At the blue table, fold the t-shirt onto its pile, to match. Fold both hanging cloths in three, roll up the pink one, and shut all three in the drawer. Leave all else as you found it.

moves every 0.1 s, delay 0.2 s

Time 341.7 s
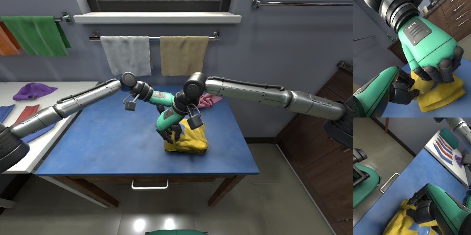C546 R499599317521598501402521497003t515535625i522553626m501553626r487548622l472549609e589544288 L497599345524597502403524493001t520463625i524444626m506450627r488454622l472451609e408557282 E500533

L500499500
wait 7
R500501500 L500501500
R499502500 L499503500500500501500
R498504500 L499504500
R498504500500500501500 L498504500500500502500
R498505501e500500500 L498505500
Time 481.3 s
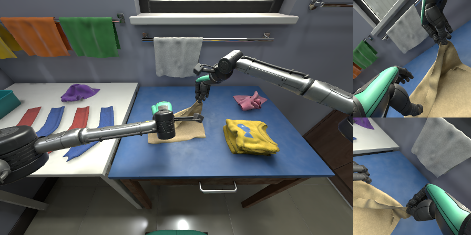C546 R528592368493599488465508593000t516540625i522549625m505548626r487547622l473549609e594543285 L492602348494593535516536408072t515497624i521409626m504409625r487409622l472407608e416563284 E500533

Re500496500 L518504501509494502500e528506507
L518505501508494502500
L516506501507494502500
L514507501506494502500
L512506502505495502500
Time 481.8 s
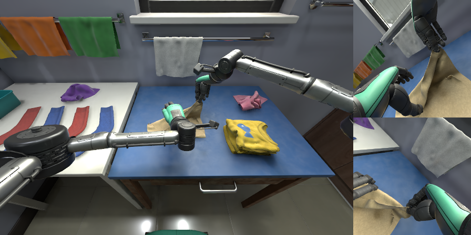C546 R528592368493599489465508593000t516540625i522549625m505548626r487547622l473549609e594542285 L501604349487587548523550416072t515497624i521409626m504409625r487409622l472407608e429566287 E500533

L509505502504497501500
L506505502503498501500
L502505503
L499505504
L497504504
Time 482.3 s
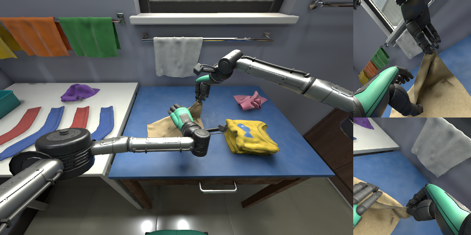C546 R528592368493599488465508593000t516540625i522549625m505548626r487547622l473549609e594542285 L506607350480582554528557423072t515497624i521409626m504409625r487409622l472407608e439570288 E500533

L497503505
L496501506
L495500507
L494499508
L493500508
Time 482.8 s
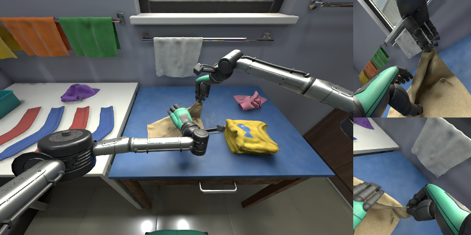C546 R528592368493599488465508593000t516540625i522549625m505548626r487547622l473549609e594542285 L505609353480582554528557423072t515497624i521409626m504409625r487409622l472407608e439570288 E500533

L491500509
L491500509e494495502
L494499507
hold
hold
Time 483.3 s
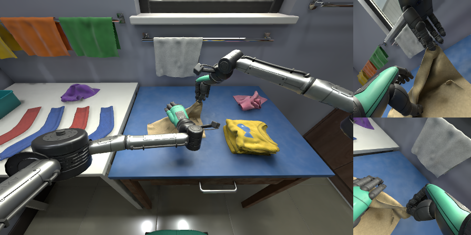C546 R528592368493599488465508593000t516540625i522549625m505548626r487547622l473549609e594542285 L501609357480582554528557423072t515497624i521409626m504409625r487409622l472407608e437569288 E500533

hold
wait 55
L498499503
L496499506
L494499507
L493500504
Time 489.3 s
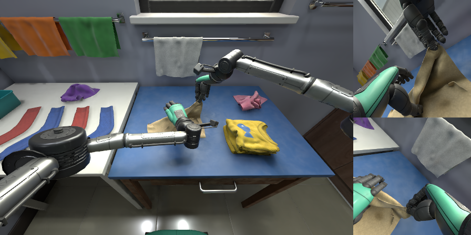C546 R528592368493599489465508593000t516540625i522549625m505548626r487547622l473549609e594542285 L500609359480582554528557423072t515497624i521409626m504409625r487409622l472407608e436568288 E500533

L493499501
L493499498500501500500
L492499495
L491499493500502500500
L492498493
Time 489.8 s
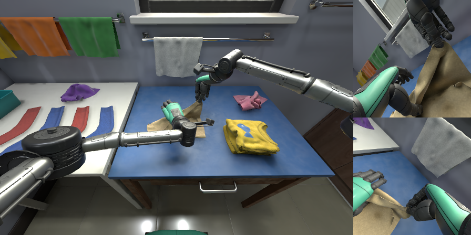C546 R528592368493599488465508593000t516540625i522549625m505548626r487547622l473549609e594542285 L497609360480582554527557423072t515497624i521409626m504409625r487409622l472407608e434568288 E500533

L491498493500502500500
L491499493500502500500
L490499493500502500500
L491499493500502500500
L491498492500503500500
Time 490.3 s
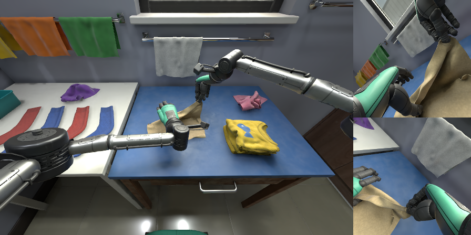C546 R528592368493599488465508593000t516540625i522549625m505548626r487547622l473549609e594542285 L492608356482582555525558422072t515497624i521409626m504409625r487409622l472407608e427567286 E500533

L490498492500503500500e485494497
L490498492500502500500
L494498495
L497500498499501500500
L500500500
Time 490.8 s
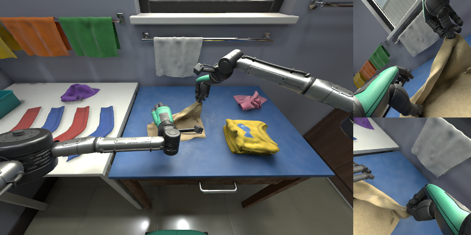C546 R528592368493599489465508593000t516540625i522549625m505548626r487547622l473549609e594542285 L488607353485582556522558421072t515497624i521409626m504409625r487409622l472407608e420566284 E500533

L500499500500500500500
hold
hold
L500500500
hold
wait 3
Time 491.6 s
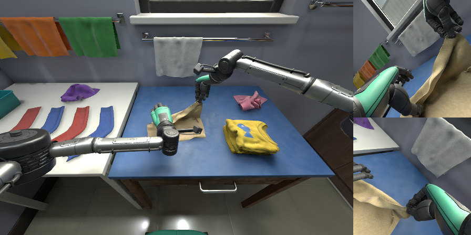C546 R528592368493599488465508593000t516540625i522549625m505547626r487547622l473549609e594542285 L487607353485582555521557421072t515497624i521409626m504409625r487409622l472407608e419566284 E500533

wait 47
Lt500499500m500501500l500502501
L498501499498499499500t500495500i500505500m500506500r500506500l500508501
L496502498496498499500t500495500i500510500m500510500r500511500
L495502496495497499500t500495500m500505500r500505500l500506500
L495502496496497499500t500496500i500504500m500505500r500505500l500503500
L495503495496497499500t500496500i500502500
L495503496496497498500t500499500i500501500m499500500r500503500l500502500
L496502495495496498500t501493500i499505500m500501500r500506500l500506500
